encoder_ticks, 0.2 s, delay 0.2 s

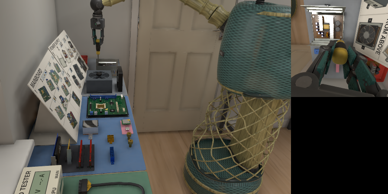R joints 121 26 37 68 -48 -71 -58, 932 -289 212, -1 0 -100, 98 -18 -1, 28. Torso joints 580. Base. Camera 807 1333 638, -12 -88 -45, -99 10 7
3420,2342,2468,2824,1506,1246,1384,28,580,0,0,2048

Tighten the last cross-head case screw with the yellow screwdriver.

3387,2376,2551,2817,1432,1211,885,1,581,0,0,2048
